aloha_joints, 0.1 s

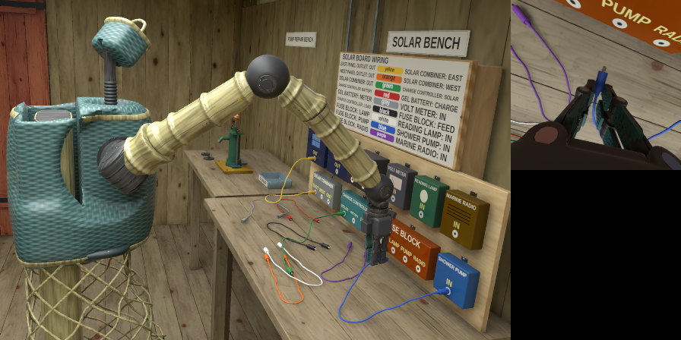R joints 136 29 -4 89 157 40 173, 795 -528 96, 10 1 -100, 0 -100 -1, 14. Torso joints 654. Base. Camera -94 -1675 726, 36 90 -26, 93 -36 5
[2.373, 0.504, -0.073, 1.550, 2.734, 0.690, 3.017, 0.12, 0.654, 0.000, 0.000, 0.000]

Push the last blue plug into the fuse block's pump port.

[2.314, 0.445, -0.099, 1.471, 2.856, 0.695, 3.007, 0.07, 0.653, 0.000, 0.000, 0.000]
